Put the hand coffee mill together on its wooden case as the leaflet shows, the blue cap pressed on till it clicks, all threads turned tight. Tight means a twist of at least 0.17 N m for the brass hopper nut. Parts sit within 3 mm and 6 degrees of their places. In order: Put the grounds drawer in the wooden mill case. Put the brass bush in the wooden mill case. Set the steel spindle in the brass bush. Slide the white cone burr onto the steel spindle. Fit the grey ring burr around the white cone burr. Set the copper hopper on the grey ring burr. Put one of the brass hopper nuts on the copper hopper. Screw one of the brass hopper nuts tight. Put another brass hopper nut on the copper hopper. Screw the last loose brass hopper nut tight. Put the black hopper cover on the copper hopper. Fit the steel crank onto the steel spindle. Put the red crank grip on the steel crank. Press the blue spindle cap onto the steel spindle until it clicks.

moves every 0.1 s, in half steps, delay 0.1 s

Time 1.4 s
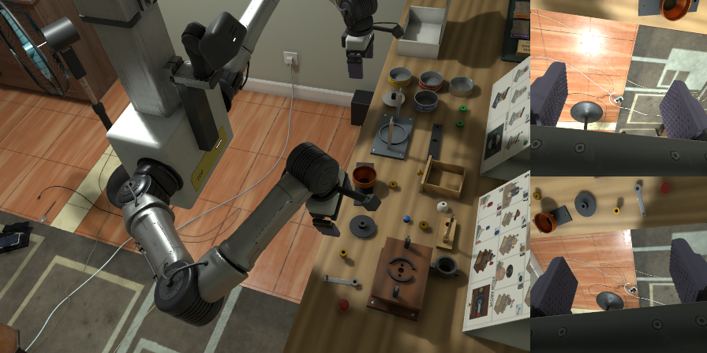C551 R516712386524596511466518408094e443701339 L544723514505599488461491408094e494681586

hold
R500498500 L500498500
R500490500e500490500 L500490500e500490500
R500478500e500478500 L500478500e500478500
R500466500e500464500 L500466500e500464500
R500458500e500458500 L500458500e500458500
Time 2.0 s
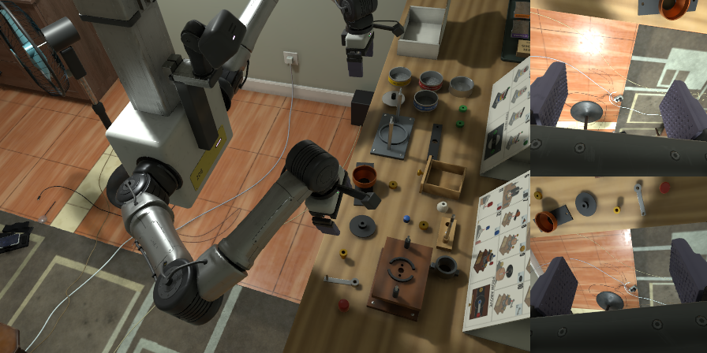C551 R515708386524596510466518408094e443697339 L544719514505599488461491408094e494677586

R500448500e502452502 L500448500e498454500
R500446500e502452502 L500448500e498454498
R500452500e502456502 L500452500e498456498
R500460500e500460500 L500460500e500460500
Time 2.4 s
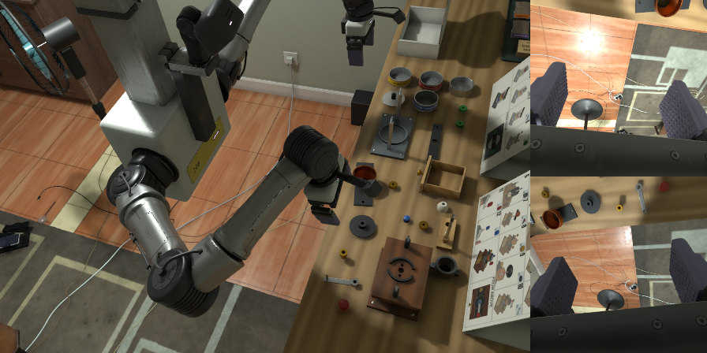C551 R515698386524596511466519408094e443687340 L544709514505599488461491408094e494667586

R500462500e500460500 L500460500e500460500
R500462500e500460500 L500462500e502460500
R500458500e500458500 L500458500e500458500
R500458500e500458500 L500460500e500458500
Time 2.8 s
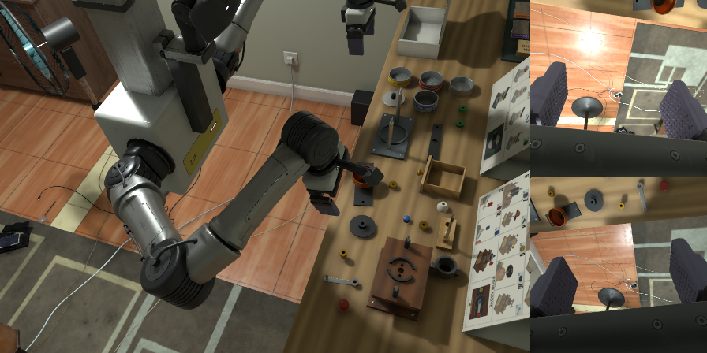C551 R515690386524596510466518408094e443679340 L544701514505599488461491408094e494659586

R500456500e500458500 L500458500e500458500
R500460500e500458500 L500460500e500458500
R500458500e500458500 L500458500e500458500
R500460500e500460500 L500460500e500458500
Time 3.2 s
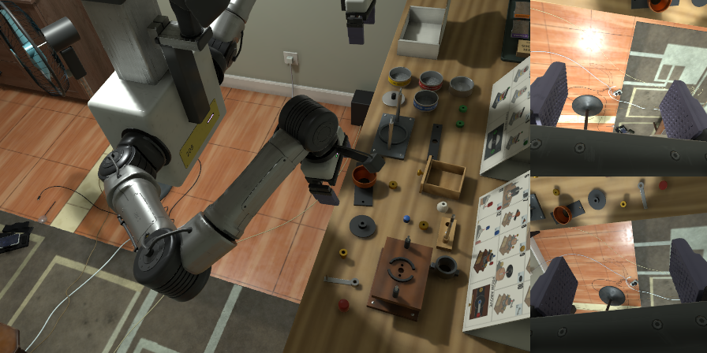C551 R516682386524596510466518408094e443670340 L544692514505599488461491408094e494650586

R500458500e500458500 L500458500e500458500
R500460500e500458500 L500458500e500458500
R500458500e500458500 L500456500e500458500
R500460500e500460500 L500460500e502460500
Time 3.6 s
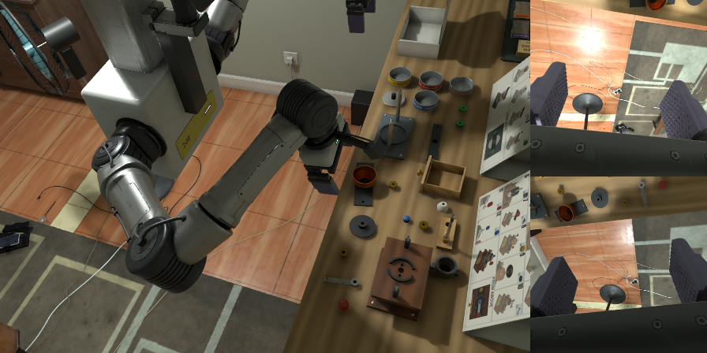C551 R515672386524596510466518408094e443661340 L544682514505599488461491408094e494641586

R500458500e500458500 L500460500e500460500
R500460500e500458500 L500460500e500460500
R500460500e500460500 L500460500e500458500
R500466500e500462498 L500466500e502460500
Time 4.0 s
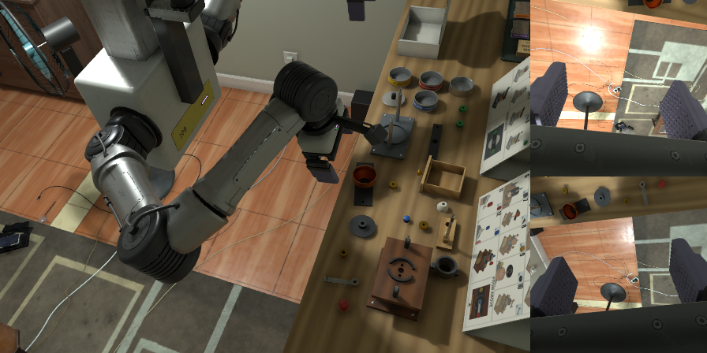C551 R516664386524596510466518408094e443653340 L544675514505599488461491408094e494633586

R500474500e498468498 L500474500e502466502
R500486500e498480498 L500486500e502480502
hold
hold
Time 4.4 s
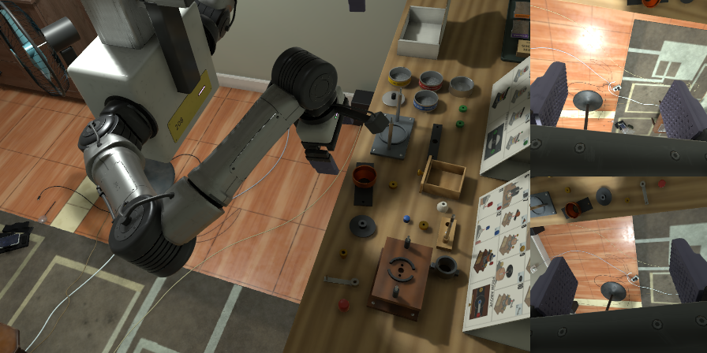C551 R516660386524596510467518408094e443648339 L544671514505599488461491408094e494628586

hold
hold
hold
B500500497
B500500489
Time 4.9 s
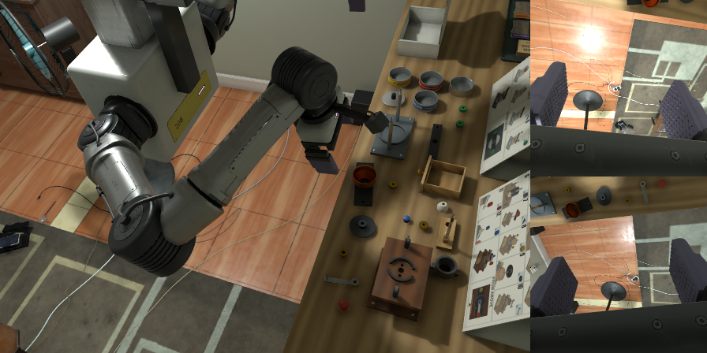C551 R515660386524596510466518408094e442648339 L544671514505599488461491408094e494628586

B500500477
B500500464
B500500453
B500500443
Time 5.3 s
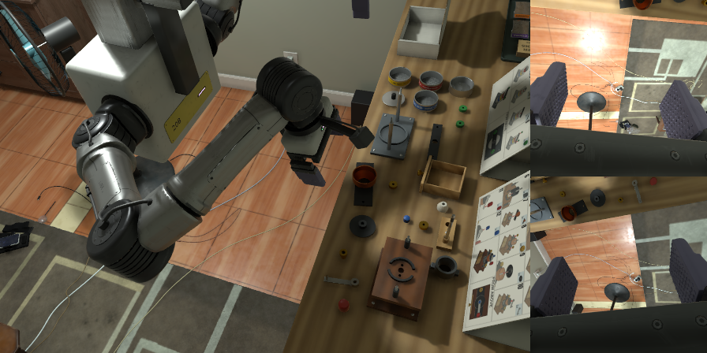C551 R507660377525596508458518411094e430648337 L547671501504599488453491412094e504628578

B500500434
B500500427
L500500500 B500500422
B500500420
